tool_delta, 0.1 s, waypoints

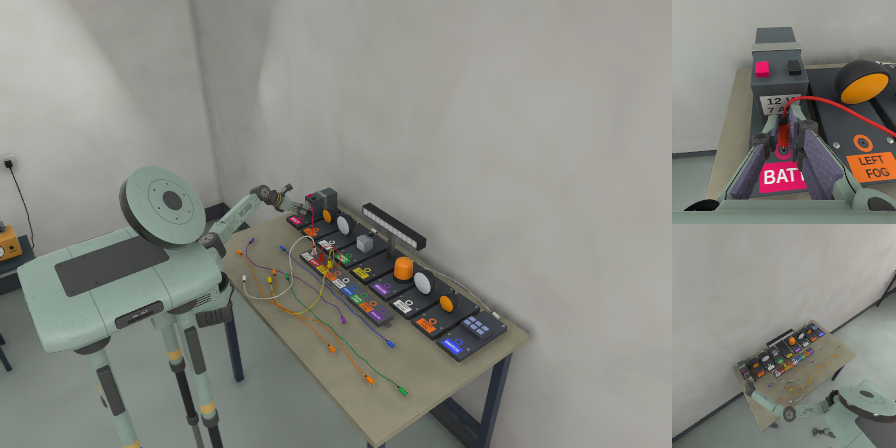R -170 1227 2018, 70 57 42, 51 0 -86, 12. Base. Camera 1301, -1 55 84, 100 1 0

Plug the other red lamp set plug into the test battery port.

R492500506500500500488 B500500500
